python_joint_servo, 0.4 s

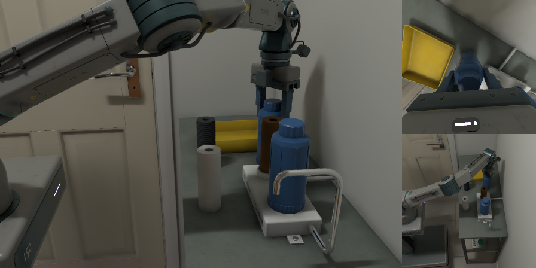R joints 9 64 67 65 -57 82 -161, 666 216 985, 0 -1 -100, 48 -88 1, 66. Torso joints 533. Base. Camera 393 -563 1260, 12 92 -37, 99 -13 -2
arm.servo_j([0.161, 1.117, 1.163, 1.138, -0.990, 1.436, -2.804])
arm.gripper.move(0.066)
torso.move(0.533)
base.move(0.000, 0.000, 0.000)

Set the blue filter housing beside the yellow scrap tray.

arm.servo_j([0.164, 1.122, 1.158, 1.145, -0.993, 1.425, -2.803])
arm.gripper.move(0.086)
